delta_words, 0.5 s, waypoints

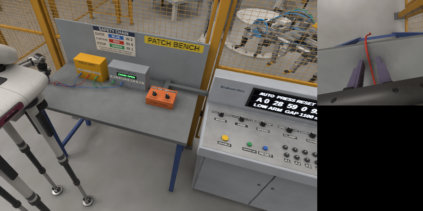R -909 1075 1357, -9 100 1, 20 1 98, 26. Base. Camera 1994, 3 70 71, 100 -4 0

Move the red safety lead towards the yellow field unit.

R down 5 tipaway 0 close 26 B500500500
